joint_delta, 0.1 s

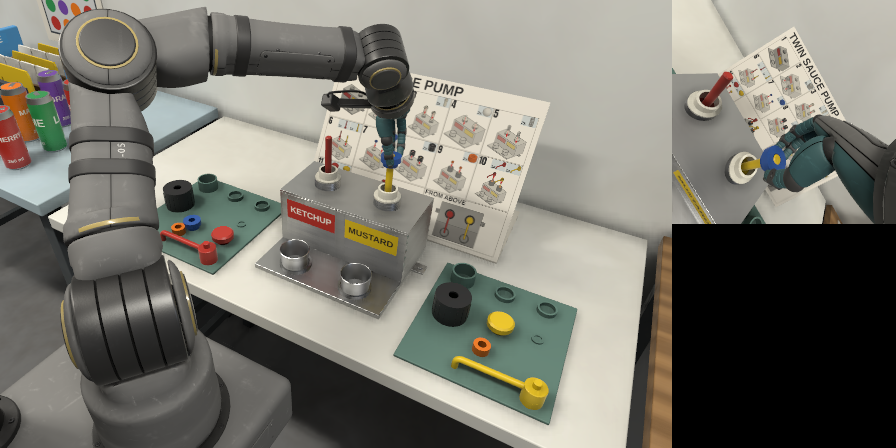R joints -53 48 -88 101 -101 -58 111, 549 -53 211, 1 -13 -99, 98 20 -2, 25, tips 13 19 104, 19 57 106, 5 54 105. Torso joints 535. Base. Camera -136 -322 616, 70 38 -60, 49 -87 2

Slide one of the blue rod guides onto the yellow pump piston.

R507511533527535531466485t501515497i499491498m501495498 B500500500
